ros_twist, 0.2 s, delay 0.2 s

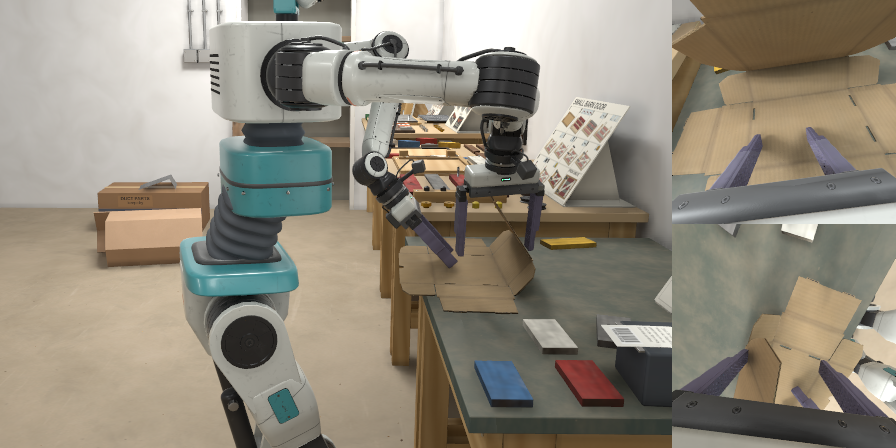R 448 -138 868, 9 23 -97, -99 15 -5, 128. L 433 45 800, 64 -22 -73, -32 -95 0, 80. Base. Camera -199 -1328 1225, 26 94 -23, 96 -26 0

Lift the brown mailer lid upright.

right_twist: {linear: {x: -0.138, y: 0.011, z: 0.014}, angular: {x: 0.08, y: 0.20, z: -0.07}}
right_gripper: {position: 0.128}
left_twist: {linear: {x: 0.000, y: 0.000, z: 0.000}, angular: {x: 0.00, y: 0.00, z: 0.00}}
left_gripper: {position: 0.080}
cmd_vel: {linear: {x: 0.000, y: 0.000}, angular: {z: 0.00}}
